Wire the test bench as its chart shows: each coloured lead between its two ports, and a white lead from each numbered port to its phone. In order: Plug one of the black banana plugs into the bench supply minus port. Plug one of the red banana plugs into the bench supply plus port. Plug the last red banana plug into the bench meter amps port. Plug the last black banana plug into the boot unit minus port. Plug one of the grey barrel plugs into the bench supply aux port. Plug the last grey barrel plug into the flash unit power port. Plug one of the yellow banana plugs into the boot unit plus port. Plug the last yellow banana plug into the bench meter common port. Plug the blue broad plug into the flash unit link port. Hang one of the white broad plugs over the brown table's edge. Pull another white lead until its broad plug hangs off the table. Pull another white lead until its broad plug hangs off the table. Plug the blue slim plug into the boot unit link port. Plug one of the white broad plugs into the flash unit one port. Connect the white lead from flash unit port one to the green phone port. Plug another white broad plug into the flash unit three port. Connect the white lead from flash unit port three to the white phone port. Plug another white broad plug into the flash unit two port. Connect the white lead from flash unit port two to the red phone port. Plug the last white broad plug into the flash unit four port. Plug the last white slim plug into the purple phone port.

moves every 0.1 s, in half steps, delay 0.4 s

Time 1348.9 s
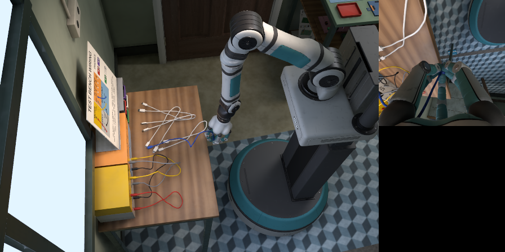C560 R530873453478597488541498409008t500490646i510497646m509511646r493509645l486494646e551709460

R466454502484576496500
R468460502484568498500
R473464503486560498500
R477466503488556499500
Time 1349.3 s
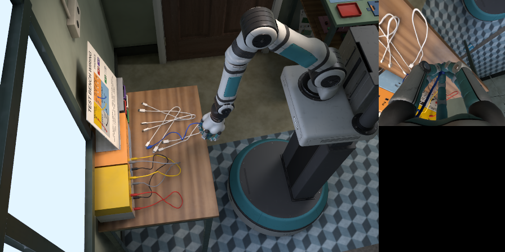C560 R522862453478597498489495401008t500490646i510497646m509511646r493509645l486494646e557702457

R473462503488558499500
R469458504488570499500
R465454504486578498500
R466454502488576499500
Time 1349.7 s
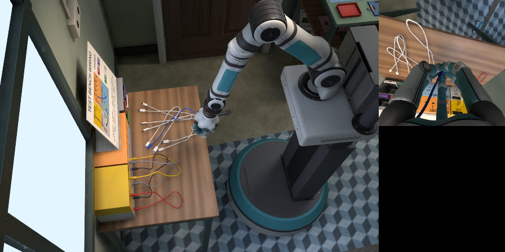C560 R514853453479598498436485425008t500490646i510497646m509511646r493509645l486494646e563695458

R468456502490572499500
R469456502492574501500
R468454502492576503500
R466452502492580503500
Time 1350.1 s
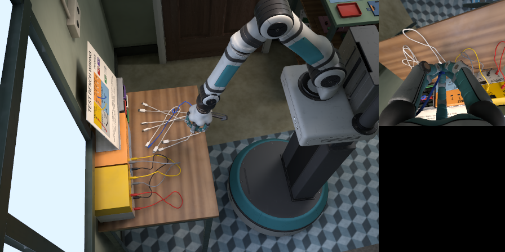C560 R508845454480598499409481462008t500490646i510497646m509510646r493509645l486494646e566692458

R459446503490590503500
R457440503485596504500
R457436503481598504500
R457428505477598503500
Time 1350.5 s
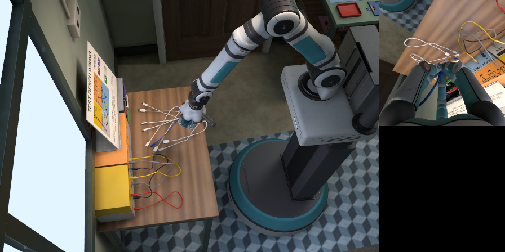C560 R500834454480598505405480525008t500490646i510497646m509510646r493509645l486494646e570689457

R455414504475596503500
R457406503477586503500
R464408502481566504500
R471412502484550502500
